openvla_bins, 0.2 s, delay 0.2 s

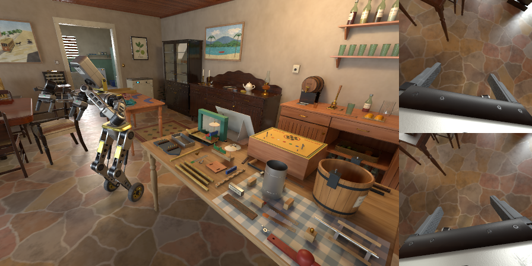R -1193 -176 1407, -14 98 -16, -97 -11 20, 110. L -861 -110 1265, -34 94 -8, -80 -25 55, 110. Base. Camera 729, 2 -92 -39

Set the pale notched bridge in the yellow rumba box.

128 128 128 128 128 128 255 128 128 128 128 128 128 255 129 128 128
